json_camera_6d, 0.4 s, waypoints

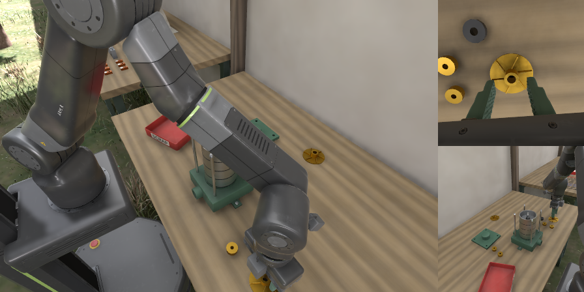R 100 268 516, 4 72 70, 52 58 -63, 42. Camera 604, -4 -72 -70
{"arm": {"position": [0.100, 0.268, 0.516], "rotation": [0.852, -0.389, 0.351, 0.522, 0.580, -0.625], "gripper": 0.042}}

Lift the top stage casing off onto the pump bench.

{"arm": {"position": [0.091, 0.190, 0.465], "rotation": [0.852, -0.389, 0.350, 0.522, 0.580, -0.625], "gripper": 0.064}}
